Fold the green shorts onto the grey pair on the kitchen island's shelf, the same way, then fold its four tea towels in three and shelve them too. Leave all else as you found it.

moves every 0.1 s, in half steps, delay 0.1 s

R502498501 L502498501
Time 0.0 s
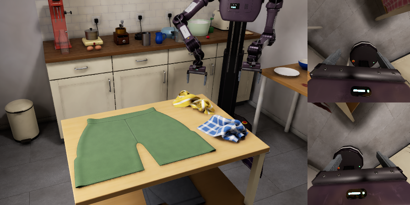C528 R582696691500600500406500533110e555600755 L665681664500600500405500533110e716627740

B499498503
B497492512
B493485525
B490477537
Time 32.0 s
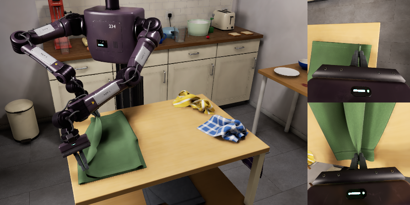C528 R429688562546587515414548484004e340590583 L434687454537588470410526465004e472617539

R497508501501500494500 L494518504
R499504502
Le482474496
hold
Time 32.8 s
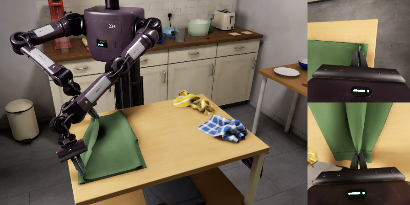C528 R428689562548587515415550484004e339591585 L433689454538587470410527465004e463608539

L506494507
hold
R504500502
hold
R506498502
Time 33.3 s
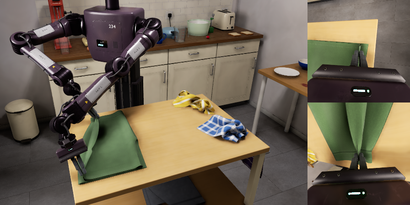C528 R429689562548587515415550484004e339591584 L433689454538588470410527465004e464608539

R504498502
hold
hold
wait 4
R498496499500500500510e502492496 L506492507500500500510e511510500
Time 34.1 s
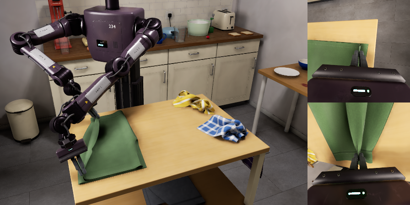C528 R429689562548587515415550484004e340591584 L433689454538588470410527465004e464608539

R492494499 L505488509e522522501
R494494499 Le514516502
R496496498500500500538 L507492509500500500531
R487486494 L502482512
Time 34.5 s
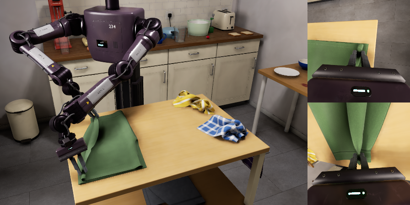C528 R427688561548587515415550484025e339590585 L433688455538588470410527465028e468613539

R474472491499500502527 L501468513500500500524
R474462495498500506500 L503460523500502504500
R482458501497500512500 L504454530503506508500
R491456505495500517500 L509450534506506511500
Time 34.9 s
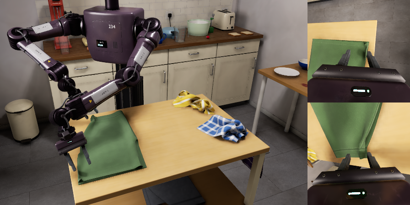C528 R421680560542590513412544483052e336584587 L433678460533589470408523468052e478623540

R494454508494500519505e506462487 L508448536507506514504
R496454509493500521500e511460485 L509450539507506514500e516514509
R496454509493500521500e513462484 L507448540507506514503e519528521
R496454509494500519500e514460482 L509440545506508516500
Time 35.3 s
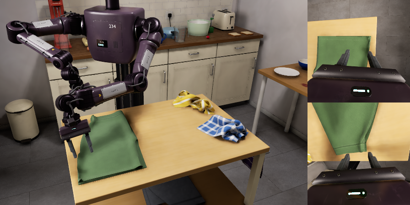C528 R420671562530595509407531481057e338576585 L434669466524593473405516472059e485631545

R495454511494500519503e516464483 L509446543507508514500
R498460510495500517500e516470483 L508458532507506509500
R499472506494500513500e515476485 L505468524506504507500
R498484504497500507500 L503482514
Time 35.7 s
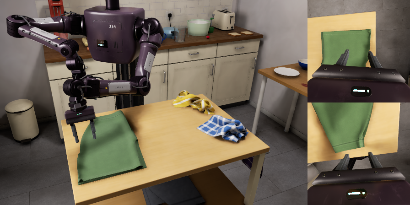C528 R419662563518598504404519480060e341569582 L435659474514596476403509478059e487635550

hold
L501498503500500500500
hold
R502498501 L501498503
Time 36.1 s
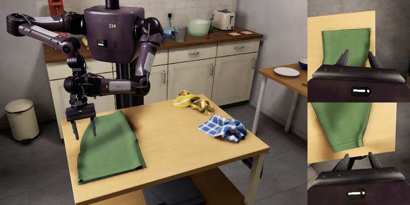C528 R419662564517598504404517480060e341568581 L435659474514596476403509478059e487635550

B498497505
B494492515
B488484527
B483477538
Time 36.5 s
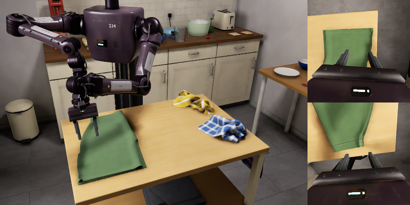C528 R420662565517598505404517476060e341568580 L440659476515596477404509474059e488635555

B479471549
B476466558
B473462565
B472458570
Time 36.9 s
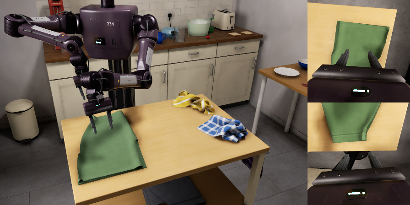C528 R420662574516598507410517460060e340568575 L455659491519596480410509457059e489635576

B471456573
B470455575
B470456575
B471458572
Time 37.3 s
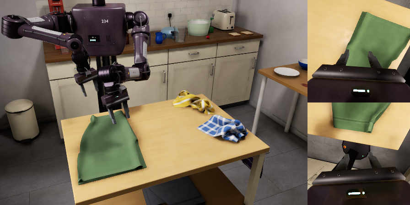C528 R418662586514598511422517440060e340568568 L471659512523596485422509438059e485635603

B473461566
B476465560
B479470551
B483476542
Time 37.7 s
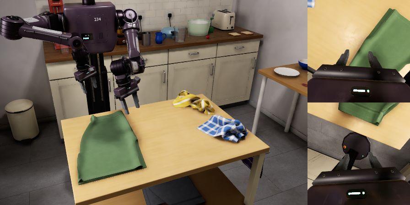C528 R415662594512598513434518427060e342568563 L481659532525596489435509425059e477635624

B488483530
B492490518
B497496507
hold
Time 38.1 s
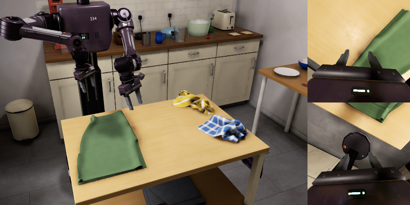C528 R413662597511598514439518423060e343568561 L483659539526596491440509421059e474635630

hold
hold
hold
hold
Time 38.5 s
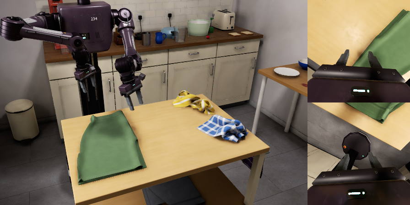C528 R414662597511598514439518423060e343568561 L484659539526596491440509421059e474635630

hold
hold
hold
R501500498496496498500 L498500504499506497500
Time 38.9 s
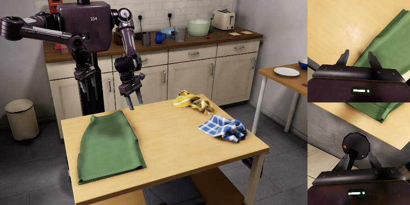C528 R414662597511598514439517423060e343568561 L483659539526596491439509421059e474635630

R503500493494492499495 L497500507500514496496
R504500486490488498500 L496502509499524493500
R506502481488486497491 L496502509497530492492
R509502480486484496500 L493504510497532492500
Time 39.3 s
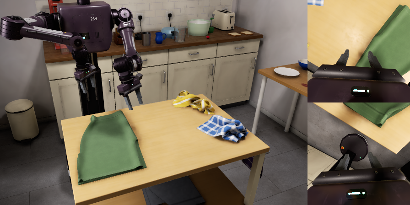C528 R414662594511599508446513417051e344567561 L482659540529595485428511432051e475638634

R509502480486484496497 L493504510498532490496
R507502479486484496500 L494504508498532490500
R507500479486484498496 L494502508498532490497
R507500479486484498500 L492502509498532490500
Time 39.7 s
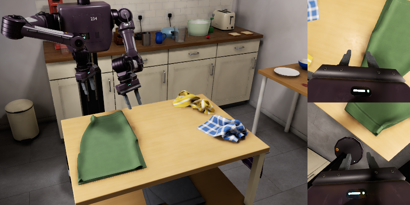C528 R416663588513599499457505410044e345566561 L481660542531592476414516451044e476641639

R507502479486484496496 L493504510498530490496
R507502479486484496500 L494504508498530490500
R507500479486484496497 L492504509498532490497
R507500479486484496500e504492502 L492502509497532492500
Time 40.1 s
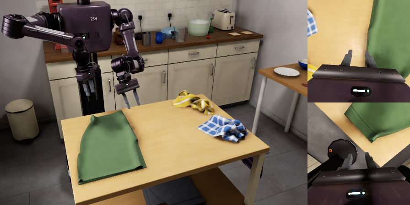C528 R418663583517598491469497405037e346566561 L479662543531589467406523473037e478643645

R507502479486484496496 L492504509497532492496
R509500480486484496500 L492504509498532490500
R507500479486484498497 L492504509498532490496
R507500479486484496500 L492502509498532490500
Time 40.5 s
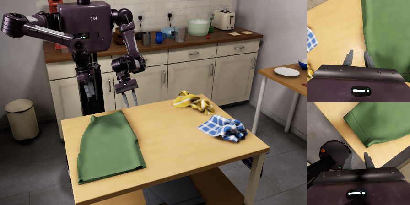C528 R420664578521596483481487403030e346564561 L477663545528586458404529496029e479645651

R509502480488484497496 L492502509498532490497
R506502481488484497500 L492504509498532490500
R506500481486484496497 L492504509498530490496
R507500479486484496500 L492504509498530490500
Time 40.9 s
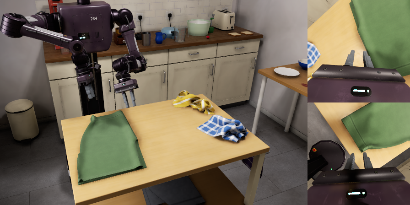C528 R421664573526594477493478403023e344565561 L476664547523584450409536519022e481646656

R509500480486484496496 L492504509498532490497
R509500480486484498500 L490504509497532492500
R509500480486484496496e495496502 L490504509499532493496
R508500482486484496500e490498502 L492504509498532490500
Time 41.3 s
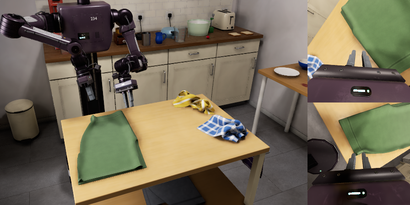C528 R424665568531590471504468405015e343565561 L474665548516582444419543540015e481648660

R506500481486484496497e488504502 L489504510498532490497e515498511
R506500481486484496500 L492504509498532490500e516494509
R508502482486484496497 L492506509498532490497
R509504484486484496500 L492506509498532490500
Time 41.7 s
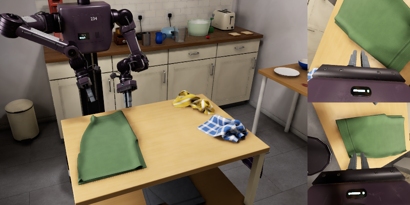C528 R426665563538586465516457411008e340565562 L471666550506579440437550559008e485647664

R507504483486484496500 L490506509498532490500
R507504483486484496500e480518502 L490506509498532490500
R508504486486484496492e470530504 L490506509500532491492
R507504488486484496500e468538503 L492504509499532493500
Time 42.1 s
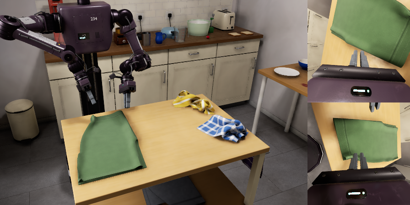C528 R427666560544581462524449418000e335569562 L470668552498579438455554571000e488646665

R506510485488486497500e472538503 L489508510497530492500
R513526475491490496500 L482526521499520493500
R520544469494494498500e507540494 L475546528499512497500
R522562470498496499500e515554496 L474560530498506499500
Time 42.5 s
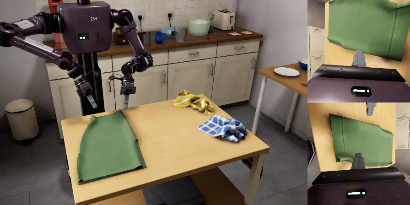C528 R430672554548578460530443424000e333578562 L466674555491578438469557576000e492645671

R521572476e527550494 L475566526
R516564483 L480556520
R511546490 L487542516
R505522498 L493520510
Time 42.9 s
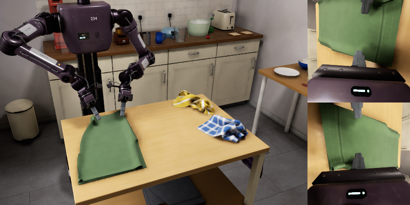C528 R434686549549578461530443424000e338587561 L461686559491578438470557576000e494644678

R501506503
hold
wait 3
R500498500
R498498499 L500498500
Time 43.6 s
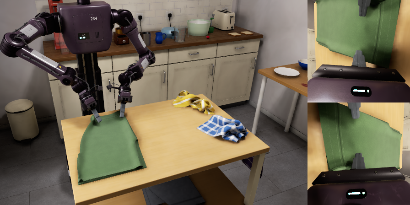C528 R434687549549578461530443424000e338587561 L461687560491578438470557576000e494643678

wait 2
R499498502 L499500502
hold
L499500502
R499502502 L499502502
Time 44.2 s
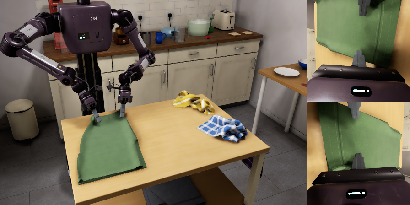C528 R434687549549578461530443424000e338587561 L461687560491578438470557576000e494643678

R499504502 L499504502
R499504502 L499504502
R499504502 L499504502
R499504502 L499504502
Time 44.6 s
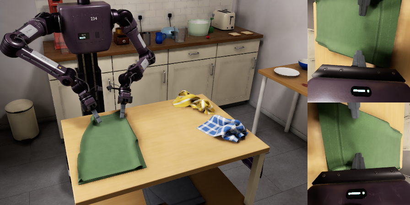C528 R434688549549578461530443424000e339588561 L461688560491578438470557576000e494643678

R499504502 L499504502
hold
R499502502 L499500502
R499504502 L499502502
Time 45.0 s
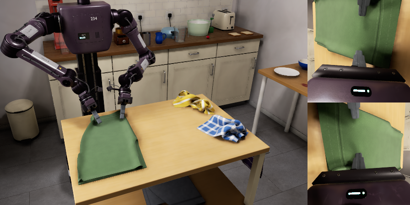C528 R434689549549578461530443424000e339588561 L461689560491578438470557576000e494643678

R497504507 L499502506
R494502513 L496500514
R491502520 L491500520
R490504528 L488502528
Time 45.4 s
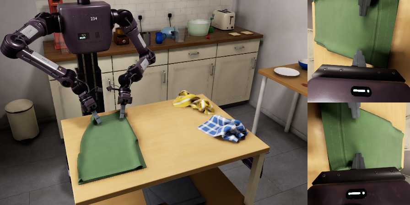C528 R433690552549578461530443424000e338589562 L460690563491578438470557576000e495643680

R488504532 L488502532
R488502532 L487502534
R486504531 L487504534
R487504534 L487504534
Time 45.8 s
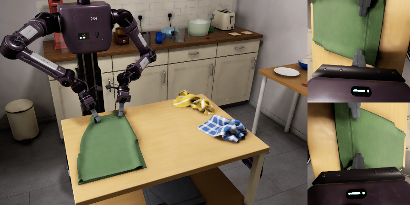C528 R431691558549578461530443424000e337591562 L458690569491578438470557576000e496641686

R486504533 L487504534
R485506535 L486504531
R487504536 L486504531
R486504537 L486504533
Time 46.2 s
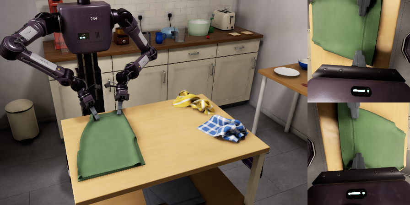C528 R428691565549577460530442424000e335592563 L455691576491578438470558576000e498639691

R484504537 L487504534
R485504535 L487504534
R486504531 L488504532
R489504526 L491504525
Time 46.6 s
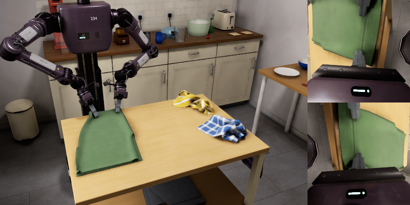C528 R426691571549577460530442424000e334593564 L452691582491578437470558576000e500637695

R492504518 L493504517
hold
L498504504
hold
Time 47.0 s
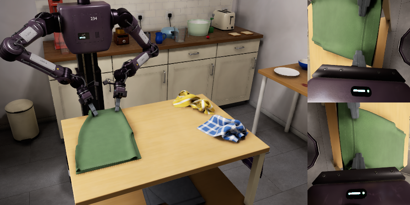C528 R425691573549577460530442424000e334594564 L452691584491578437470558576000e500636697

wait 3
R496504509 L497502507
R493504517 L494502515
R490504524 L491504520
R489504526 L491504525
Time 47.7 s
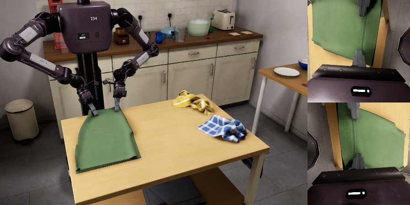C528 R424691576549578460530442424000e333594564 L451691587491578438470558576000e501635698

R489504526 L491502525
R490504524 L490502522
R492504518 L493504517
R495504511 L496504509
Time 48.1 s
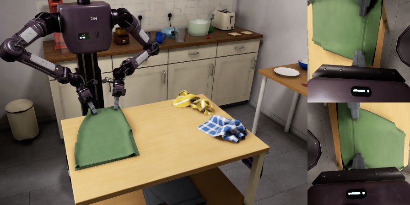C528 R422691580549578460530442424000e334595564 L449691590491578438470558576000e502634700

hold
hold
R498502506 L498500504
R498488510501498498500e485502504 L499486508500502500500
R498474514497496497516e476506509 L499474513496502500516
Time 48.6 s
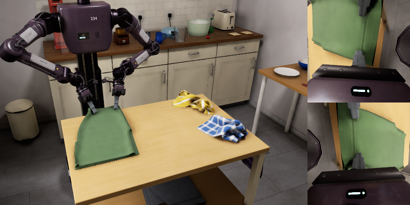C528 R422690581549577461530442424000e332595564 L449690591491578438470558576000e503633701

R497472523492498492500e486510507 L496474520489502500500
R493478532487498490500e514522502 L492480529484502497500
R490486537484498491539e535536500 L489486535483502495539
R490494533482500492500e530570515 L489494535483500495500
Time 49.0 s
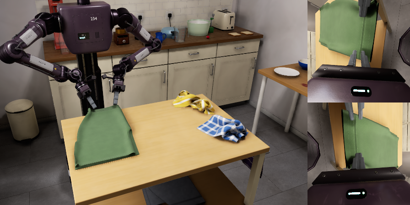C528 R421685587555571456528435430012e334600565 L448685597491571430473566570028e505628706

R488504532482500492500e521594533 L487502534481500494500
R483508534481500494500e518596543 L486506533482500492500
R487508536480500491521e499596558 L486508533482500492521
R490510533478500490500e454598587 L488510532480500491500
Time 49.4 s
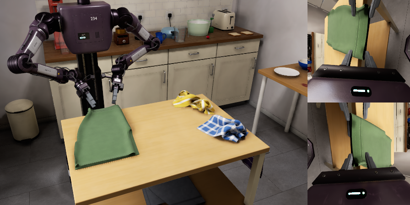C528 R418687595559560446524423440060e336620575 L445687605494560420477577559059e502627711

R488510528475502491500e424586609 L489512530478498490500
R488514512472502490500e441562596 L493516517474498489500
R496522494468500488500e475542568 L499522497470500489500
R505524485472500488500e496530544 L505522483474500491500
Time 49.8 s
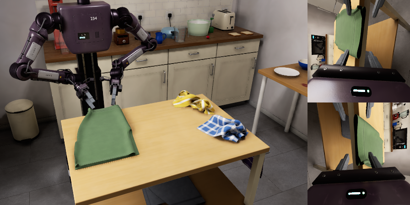C528 R416690597562545436518412456060e325634594 L444690608499545411483588544060e496630714

R506518485480500491500e502520529 L508518482481500494500
R504512491487500494500e504512517 L504512491489500495500
Re501506507 L501504498494500498500
hold
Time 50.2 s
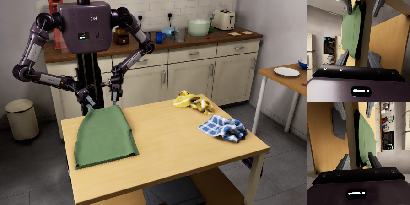C528 R417693594564535432514407465060e325637598 L445693605500535407486593535060e494633713

hold
R501500498500500500497 L501498498500500500497
R506500485e494496499 L505500485
R513500471e486492503 L510502472
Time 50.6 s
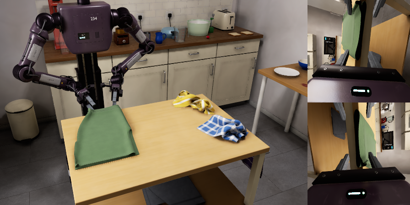C528 R418693593564535431514407465060e325637598 L445693603500535406486593535060e494633712

R513500464e483492504 L513502464
R513500466e486494503 L513500466
R507500479e491498500 L508500482
hold
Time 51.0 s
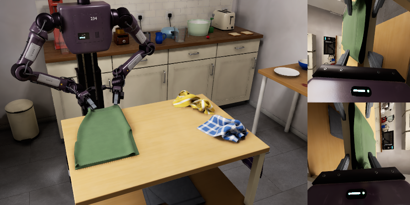C528 R421694585564535432514407465057e322636599 L448694596500536407486593535057e494635709

L499498502
R498498504500500500483 L499498502500500500483
hold
R500500500
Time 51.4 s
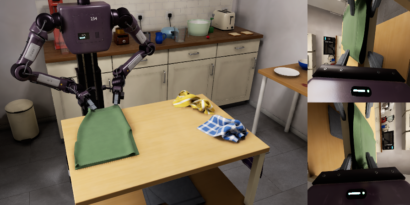C528 R421693586564536432514407465040e321636599 L448693596500536407486593535051e494635709

hold
hold
R499498502500500500485 L499500502500500500485
hold
